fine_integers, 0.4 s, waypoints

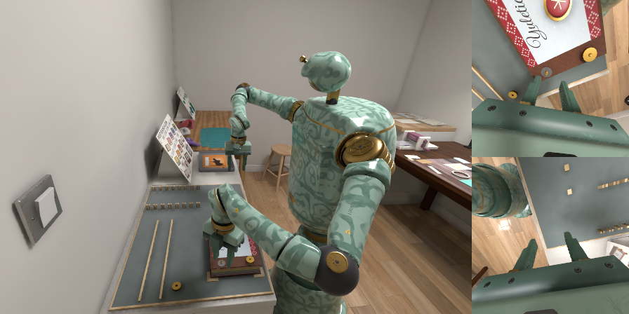R 358 -173 971, 1 0 -100, 100 1 1, 54. L 450 253 891, -1 0 -100, -79 61 1, 38. Base. Camera 504 763 1462, -13 -90 -42, -99 13 5
35805,-17290,97063,22123,22243,55,5422,45002,25255,89058,13910,-28116,-55,3775,0,0,0

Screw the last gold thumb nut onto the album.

35830,-17291,97092,22126,22248,57,5422,51927,26443,89064,24496,-19642,-84,3775,7,4,-2
